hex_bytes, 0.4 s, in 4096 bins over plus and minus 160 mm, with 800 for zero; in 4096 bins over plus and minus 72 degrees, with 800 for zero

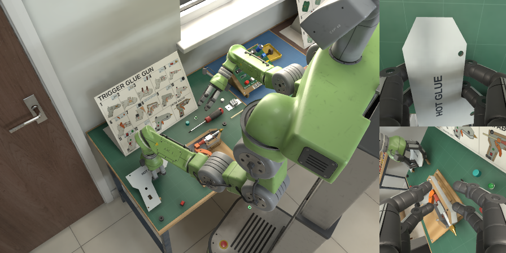R 55 1126 925, -56 60 -58, 0 70 72, 29, tips 19 -23 146, 18 23 147, -18 22 146, -18 -22 146. L -157 1248 665, -1 100 0, 61 1 -79, 21, tips 18 21 143, 18 -16 142, -18 -16 142, -18 14 141. Base. Camera 2009, 0 81 58, 100 0 0

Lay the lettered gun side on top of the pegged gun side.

7FD7FC7FE800800800C438008008008008008008008008008008008007FA7FC80380080080098F8008027FE8008087FA8008097FA8007FB802800800800
